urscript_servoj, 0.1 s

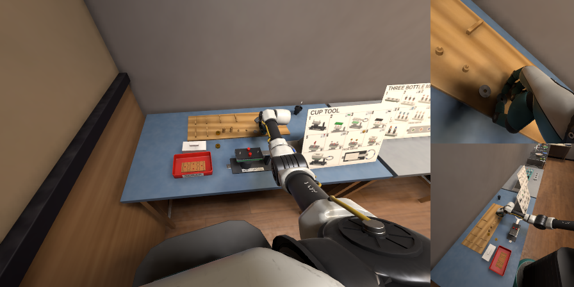R joints 42 22 45 21 -52 -7, 614 -463 11, 0 0 -100, 99 -17 0, 8, tips 18 30 107, 18 63 108, 6 44 66, -9 40 58, -21 40 53. Torso joints 444. Base. Head -15 50. Camera 67 -25 663, 62 -16 -77, -26 -97 0
servoj([0.7279, 0.3921, 0.7838, 0.3654, -0.9101, -0.1282])
rq_move(233)
set_thumb([0.018, 0.030, 0.107])
set_index([0.018, 0.063, 0.108])
set_middle([0.006, 0.044, 0.066])
set_ring([-0.009, 0.040, 0.058])
set_little([-0.021, 0.040, 0.053])
set_torso([0.444])
set_base([0.000, 0.000, 0.0000])
set_head([-0.2629, 0.8723])

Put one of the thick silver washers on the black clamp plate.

servoj([0.6772, 0.4060, 0.9269, 0.3601, -0.9969, -0.0799])
rq_move(255)
set_thumb([0.018, 0.032, 0.105])
set_index([0.019, 0.059, 0.106])
set_middle([0.006, 0.044, 0.065])
set_ring([-0.010, 0.040, 0.058])
set_little([-0.021, 0.041, 0.052])
set_base([0.000, 0.000, -0.0002])
